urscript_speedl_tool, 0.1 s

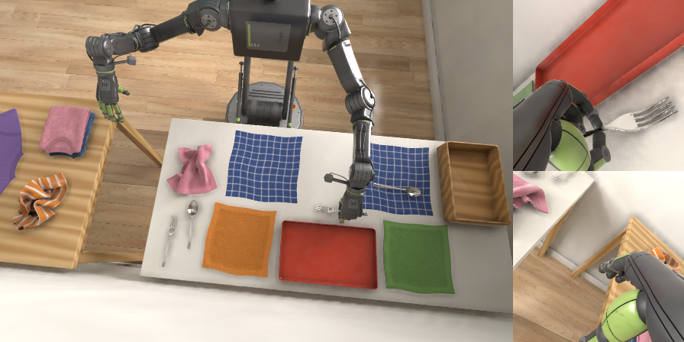R -510 966 554, 0 100 0, -10 0 -99, 96, tips 15 -12 123, 21 106 124, 4 106 125, -13 107 122, -28 104 102. L 330 1104 168, 1 100 0, 7 0 100, 0, tips 17 -36 106, 19 -54 108, 6 -44 64, -11 -42 57, -22 -41 52. Base. Camera 1125, 0 96 29, 100 0 0

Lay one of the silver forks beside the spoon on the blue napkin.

speedl(in_tool([0.000, 0.000, 0.000, 0.00, 0.00, 0.00]), a=5) # right
rq_move(0) # right
set_thumb([0.000, 0.000, 0.000]) # right
set_index([0.000, 0.000, 0.000]) # right
set_middle([0.000, 0.000, 0.000]) # right
set_ring([0.000, 0.000, 0.000]) # right
set_little([0.000, 0.000, 0.000]) # right
speedl(in_tool([0.000, 0.001, -0.040, 0.00, 0.00, 0.00]), a=5) # left
rq_move(253) # left
set_thumb([0.000, 0.000, 0.000]) # left
set_index([0.000, 0.000, 0.000]) # left
set_middle([0.000, 0.000, 0.000]) # left
set_ring([0.000, 0.000, 0.000]) # left
set_little([0.000, 0.000, 0.000]) # left
set_base([0.000, 0.000, 0.00])
